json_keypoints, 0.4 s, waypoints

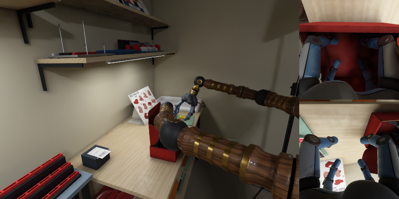R 816 -444 952, 34 30 -89, 43 80 43, 95, tips 0 -58 179, 57 0 179, 0 57 179, -57 0 179. L 769 -161 821, 0 0 -100, 50 86 0, 95, tips 0 57 179, 57 0 179, 0 -58 179, -57 0 179. Base. Camera 270 629 1439, 60 -75 -29, -79 -61 -4
{"right": {"points": [775.3, -479.9, 1059.5, 791.7, -490.4, 927.7, 841.2, -398.5, 977.2], "thumb": [0.0, -57.7, 178.8], "index": [57.3, 0.1, 179.0], "middle": [0.1, 57.4, 179.0], "ring": [-57.0, 0.4, 179.1]}, "left": {"points": [769.6, -160.5, 941.0, 798.3, -111.0, 820.8, 740.4, -210.5, 821.1], "thumb": [0.0, 57.2, 179.0], "index": [57.1, 0.1, 178.7], "middle": [0.0, -57.6, 178.8], "ring": [-57.3, -0.1, 178.6]}, "base": [0.0, 0.0, 0.000]}

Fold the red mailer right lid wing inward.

{"right": {"points": [796.4, -475.2, 1059.3, 812.6, -485.7, 927.5, 862.4, -393.6, 977.2], "thumb": [0.0, -58.0, 178.4], "index": [57.7, 0.1, 179.0], "middle": [0.1, 57.1, 178.7], "ring": [-56.7, 0.4, 178.8]}, "left": {"points": [768.9, -160.3, 931.7, 798.1, -110.3, 811.5, 739.5, -211.1, 811.9], "thumb": [0.0, 57.8, 178.6], "index": [59.1, -0.9, 179.6], "middle": [-0.1, -58.2, 179.4], "ring": [-58.4, -0.6, 179.2]}, "base": [0.1, -0.1, 0.000]}
